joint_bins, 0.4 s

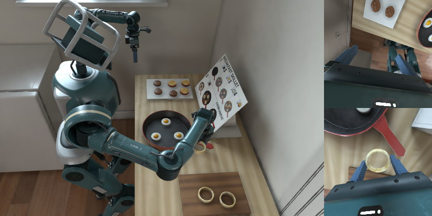R joints 81 34 -87 86 -98 87 -62, 517 -161 90, 1 0 -100, 91 41 1, 67. L joints 38 109 -15 131 117 -98 34, 262 373 282, 0 0 -100, 0 -100 0, 110. Torso joints 380. Base. Camera 190 -853 1068, 14 70 -70, 99 -16 3

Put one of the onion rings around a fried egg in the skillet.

125 97 126 145 122 132 177 148 128 128 128 128 128 128 128 255 128 128 128 128
